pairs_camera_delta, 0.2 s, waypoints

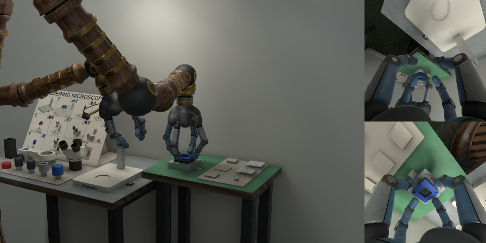R 10 114 1776, 0 97 23, -88 -11 46, 63, tips 0 -41 178, 42 0 178, 0 42 178, -41 0 178. L -182 59 1746, 39 88 27, -81 19 55, 62, tips 0 41 179, 40 0 179, 0 -41 179, -41 0 179. Base. Camera 1367, 1 -97 -23

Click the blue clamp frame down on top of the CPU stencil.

R: position x=+2 y=-15 z=-26 rotation rx=+2.5 ry=+0.7 rz=-3.0 grip=+3 thumb thumb_x=+0 thumb_y=-1 thumb_z=+0 index index_x=+1 index_y=+0 index_z=+0 middle middle_x=+0 middle_y=+1 middle_z=+0 ring ring_x=-1 ring_y=+0 ring_z=+0 | L: position x=+0 y=+0 z=+0 thumb thumb_x=+0 thumb_y=+0 thumb_z=+0 index index_x=+0 index_y=+0 index_z=+0 middle middle_x=+0 middle_y=+0 middle_z=+0 ring ring_x=+0 ring_y=+0 ring_z=+0 | base forward=+0 left=+0 turn_left=+0.0
